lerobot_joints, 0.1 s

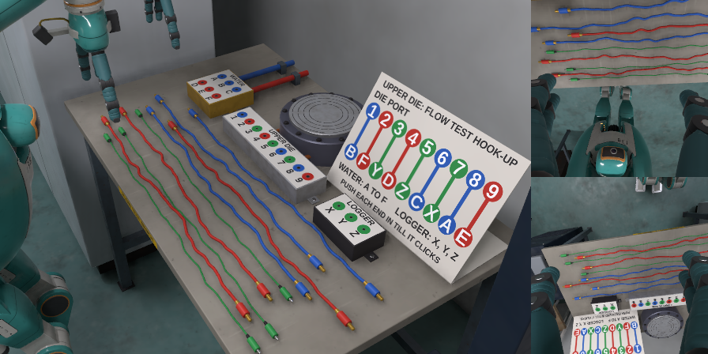R joints 15 146 21 92 -31 104 113, 301 -320 1310, 0 0 -100, 0 100 0, 126, tips 0 -75 146, 12 74 147, -12 74 147. L joints 128 22 -68 39 -75 114 -40, 507 -13 1248, 0 0 -100, 0 -100 0, 126, tips 0 75 145, 12 -74 147, -12 -74 147. Torso joints 477. Base. Camera 170 -1204 1830, 34 69 -64, 90 -44 0
{"right_j1.pos": 14.7, "right_j2.pos": 145.9, "right_j3.pos": 20.5, "right_j4.pos": 91.5, "right_j5.pos": -30.9, "right_j6.pos": 104.4, "right_j7.pos": 112.8, "right_grip.pos": 100, "right_thumb_x.pos": 0.0, "right_thumb_y.pos": -74.9, "right_thumb_z.pos": 145.6, "right_index_x.pos": 11.5, "right_index_y.pos": 73.6, "right_index_z.pos": 146.7, "right_middle_x.pos": -11.5, "right_middle_y.pos": 73.6, "right_middle_z.pos": 146.7, "left_j1.pos": 127.5, "left_j2.pos": 22.1, "left_j3.pos": -68.5, "left_j4.pos": 38.9, "left_j5.pos": -75.2, "left_j6.pos": 114.2, "left_j7.pos": -40.3, "left_grip.pos": 100, "left_thumb_x.pos": 0.0, "left_thumb_y.pos": 75.1, "left_thumb_z.pos": 145.4, "left_index_x.pos": 11.5, "left_index_y.pos": -74.1, "left_index_z.pos": 146.5, "left_middle_x.pos": -11.5, "left_middle_y.pos": -74.1, "left_middle_z.pos": 146.5, "t1.pos": 477.3, "forward.pos": 0.0, "left.pos": 0.0, "turn_left.pos": 0.0}

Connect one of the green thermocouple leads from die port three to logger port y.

{"right_j1.pos": 14.7, "right_j2.pos": 145.8, "right_j3.pos": 20.5, "right_j4.pos": 91.5, "right_j5.pos": -30.9, "right_j6.pos": 104.4, "right_j7.pos": 112.7, "right_grip.pos": 100, "right_thumb_x.pos": 0.0, "right_thumb_y.pos": -74.9, "right_thumb_z.pos": 145.6, "right_index_x.pos": 11.5, "right_index_y.pos": 73.6, "right_index_z.pos": 146.8, "right_middle_x.pos": -11.5, "right_middle_y.pos": 73.6, "right_middle_z.pos": 146.8, "left_j1.pos": 127.7, "left_j2.pos": 21.9, "left_j3.pos": -68.5, "left_j4.pos": 38.5, "left_j5.pos": -75.3, "left_j6.pos": 114.3, "left_j7.pos": -40.5, "left_grip.pos": 100, "left_thumb_x.pos": 0.0, "left_thumb_y.pos": 75.1, "left_thumb_z.pos": 145.4, "left_index_x.pos": 11.5, "left_index_y.pos": -74.1, "left_index_z.pos": 146.5, "left_middle_x.pos": -11.5, "left_middle_y.pos": -74.1, "left_middle_z.pos": 146.5, "t1.pos": 477.3, "forward.pos": 14.3, "left.pos": -31.6, "turn_left.pos": 0.9}
